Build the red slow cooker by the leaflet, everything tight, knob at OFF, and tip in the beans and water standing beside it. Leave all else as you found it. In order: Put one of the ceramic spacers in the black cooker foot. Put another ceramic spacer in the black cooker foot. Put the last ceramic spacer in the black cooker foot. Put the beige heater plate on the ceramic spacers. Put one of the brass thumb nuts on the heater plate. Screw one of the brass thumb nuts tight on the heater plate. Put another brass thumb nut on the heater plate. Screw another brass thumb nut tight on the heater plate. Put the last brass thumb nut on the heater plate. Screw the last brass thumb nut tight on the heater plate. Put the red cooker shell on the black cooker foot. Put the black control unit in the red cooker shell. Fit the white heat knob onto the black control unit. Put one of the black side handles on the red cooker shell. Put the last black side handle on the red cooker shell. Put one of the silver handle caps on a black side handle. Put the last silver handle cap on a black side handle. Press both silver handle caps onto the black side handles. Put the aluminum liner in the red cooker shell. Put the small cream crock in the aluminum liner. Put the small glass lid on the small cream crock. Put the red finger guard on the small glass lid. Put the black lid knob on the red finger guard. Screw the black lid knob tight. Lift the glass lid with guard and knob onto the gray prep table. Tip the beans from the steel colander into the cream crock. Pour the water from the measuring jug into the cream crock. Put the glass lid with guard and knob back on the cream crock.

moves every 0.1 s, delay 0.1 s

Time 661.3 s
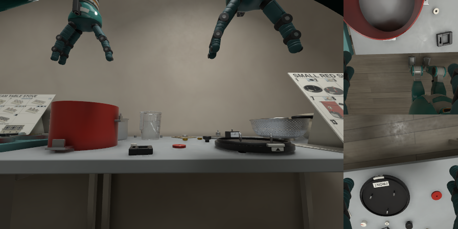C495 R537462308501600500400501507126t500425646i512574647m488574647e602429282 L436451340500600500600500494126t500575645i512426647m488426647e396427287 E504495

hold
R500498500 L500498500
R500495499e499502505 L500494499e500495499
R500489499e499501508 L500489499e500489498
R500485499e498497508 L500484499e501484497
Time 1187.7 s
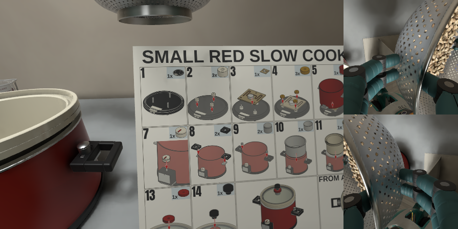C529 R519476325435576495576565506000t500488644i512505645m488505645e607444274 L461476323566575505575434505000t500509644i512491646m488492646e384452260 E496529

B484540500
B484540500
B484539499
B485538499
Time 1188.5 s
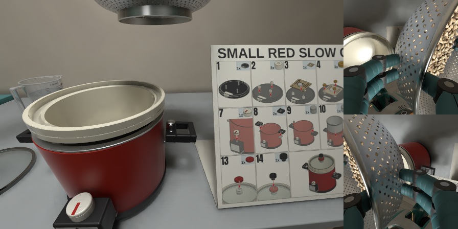C529 R519476325436576495576565506000t500488644i512505645m488505645e607444274 L461476323566575505575434505000t500509644i512491646m488492646e384452260 E496529

B488530500
B489527500
Li500523488m500522488 B490524500
B491521500
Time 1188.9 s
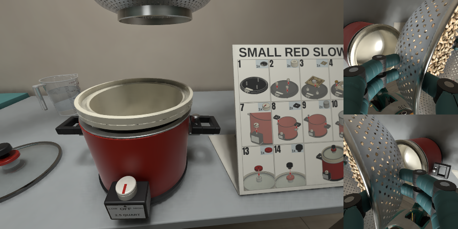C529 R519476325436576495576565506000t500488644i512505645m488505645e609444275 L461476323566575505575434505000t500509644i512491646m488492646e385452261 E496529

B493518499
B494514499
B496511500
B497508500
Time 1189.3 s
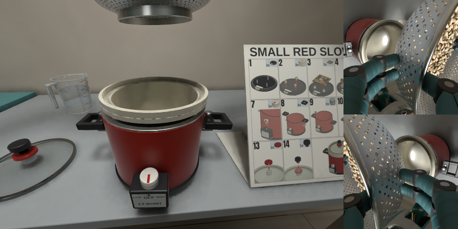C529 R519476325436576495576565506000t500488644i512505645m488505645e608444274 L461476323566575505575434505000t500509644i512492646m488492646e385452261 E496529

hold
hold
hold
R501506505503500500500 L500507504503500500500
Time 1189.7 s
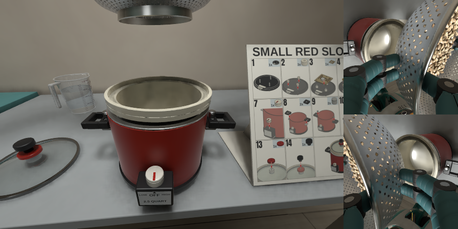C529 R519476325436576495576565506000t500488644i512505645m488505645e607444274 L461476323566575505575434505000t500509644i512492646m488492646e384452260 E496529

R498515510506500500500 L498514509506500500500
R497521514508499502500 L495520514508500500500
R498522516509499504500 L495519516510500499500
R499524518510499503500 L496521517511499499500
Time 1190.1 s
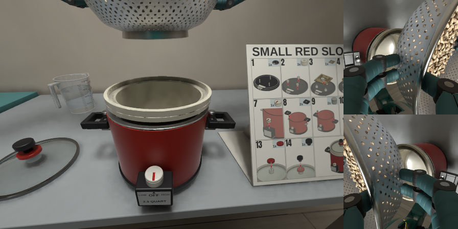C529 R518483330436577501577563512000t500488644i512505645m488505645e607446275 L460483328564576511577436500000t500509644i512492646m488492646e384454260 E496529

R499524517511499503500 L496521517511499499500
R499521516511499503500 L495520515511500499500
R499517515510499502500 L495516514511500499500
R500507514511499502500 L496506514512500499500
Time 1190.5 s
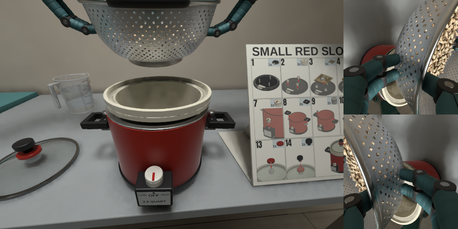C529 R516494338435575512575562523000t500488644i512505645m488505645e607452277 L459493335563574523578438491000t500509644i512492646m488492646e382460260 E496529

R501499513513500503500 L497497514513500499500
R501494513514500503500 L498492513514500499500
R501494512513499502500e504500497 L498492512514501499500
R501495510513499502500e505499496 L497493510514501499500
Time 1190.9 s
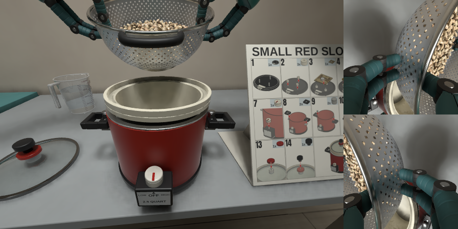C529 R516494345433570526574557535000t500488644i512505645m488505645e608454276 L458493342561569538579442478000t500509644i512492646m488492645e381462259 E496529

R501496507514499503500 L498494507514501499500
R502497502514499503500 L498494502515501499500
R502497498514499502500 L499495498515501499500
R502497496514499502500 L499495496514501499500
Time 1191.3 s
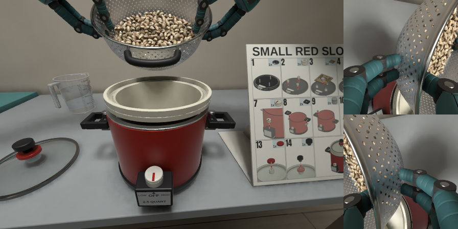C529 R515494347432563538573552545000t500488644i512505645m488505645e610454274 L458493344560563549579448468000t500510645i512492646m488492645e379463257 E496529

R502497497514499502500 L498495497514501499500
R502499498512499502500 L498496498513501499500e492500489
R502499498510498502500 L499496498511501499500
hold
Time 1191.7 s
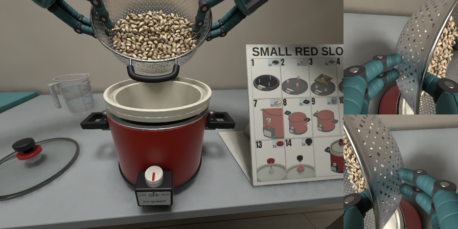C529 R515493347431554548572544554000t500488644i512505645m488504645e614454271 L458492344559554559580456460000t500510645i512492646m488492645e376463252 E496529

R502498498502499501500 L499496498
R502498498
hold
hold
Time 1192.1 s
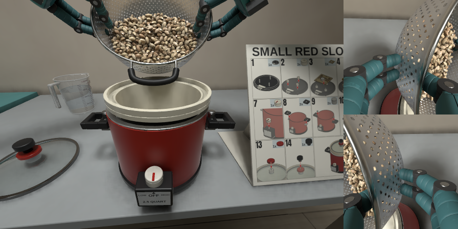C529 R516493347431552550572542555000t500488644i512505645m488504645e614454271 L458492343559552561580458458000t500510645i512492646m488492645e375463251 E496529

hold
hold
hold
hold
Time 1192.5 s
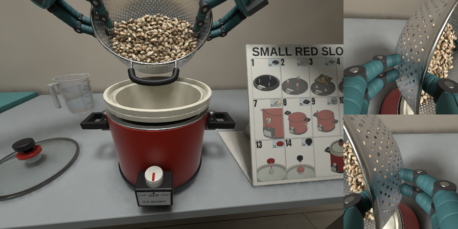C529 R516493347431552550572542555000t500488644i512505645m488504645e614454271 L458492343559552561580458458000t500510645i512492646m488492645e375463251 E496529

hold
hold
hold
hold
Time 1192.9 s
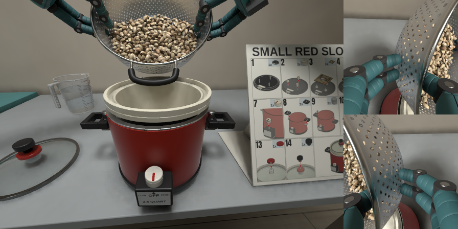C529 R516493347431552550572542555000t500488644i512505645m488504645e614454271 L458492343559552561580458458000t500510645i512492646m488492645e375463251 E496529

hold
hold
hold
hold
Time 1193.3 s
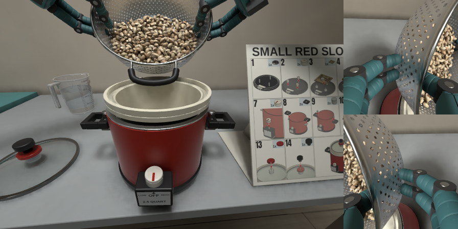C529 R516493347431552550572542555000t500488644i512505645m488504645e614454271 L458492344559552561580458458000t500510645i512492646m488492645e375463251 E496529

hold
hold
hold
hold
